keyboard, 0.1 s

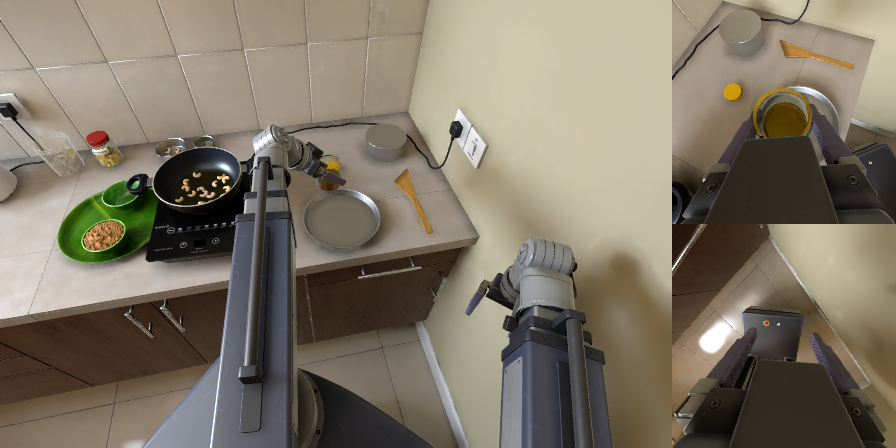R 326 693 291, 0 100 0, 83 0 -55, 80. L -10 634 675, 51 75 42, 63 0 -78, 67. Camera 1653, 0 78 62, 100 0 0

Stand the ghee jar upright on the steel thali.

L> d7 s2 e2 x10
